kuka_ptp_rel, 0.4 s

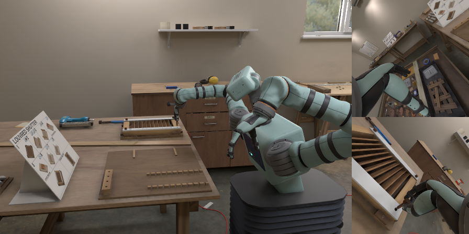R joints 103 125 -87 107 105 -108 130, 401 -627 908, 0 0 -100, 0 -100 0, 6, tips 13 31 104, 21 51 106, 5 48 105. L joints 85 147 -26 125 152 -98 73, 343 373 1102, 0 0 -100, -94 -34 0, 81, tips 13 10 103, 18 -89 104, 3 -90 105. Torso joints 100. Base. Camera 649 1152 1441, -13 -95 -28, -99 13 0

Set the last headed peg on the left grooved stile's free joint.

R: PTP_REL {A1 -0.09, A2 -0.17, A3 0.24, A4 0.20, A5 0.24, A6 -0.37, A7 0.47}
R: GRIP(0.0)
R: SET_index({index_x -0.4, index_y -1.0, index_z -0.4})
